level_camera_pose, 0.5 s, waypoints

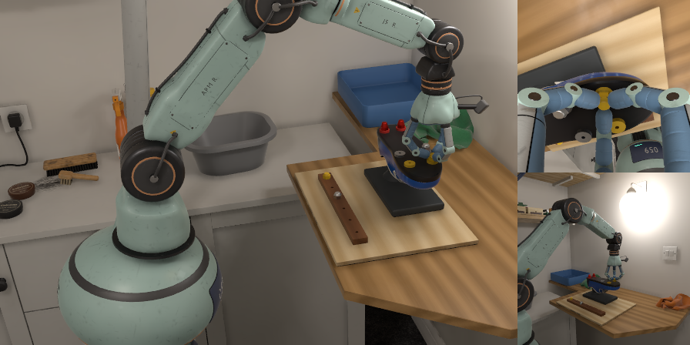R 318 640 1242, 0 100 0, -65 0 -76, 11, tips 0 -13 132, 12 7 132, -12 7 132. Base. Camera 1690, -3 46 89, 100 7 0
R580660560500600500435500424011t500500500i500500500m500500500 B500500500

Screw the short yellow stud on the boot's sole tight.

R580660560500600500432500427020t500495500i504502500m496502500
